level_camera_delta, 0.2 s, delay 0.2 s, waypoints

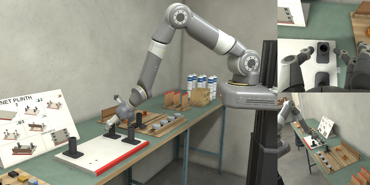R -133 460 1338, -55 74 39, 57 -1 82, 63, tips 0 -44 175, 30 109 169, 0 43 178, -30 112 168. Base. Camera 535, 0 20 98, 100 -1 0

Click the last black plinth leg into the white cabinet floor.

R500500500500500500515t500492500i500514489m500508500r500509493 B499500500
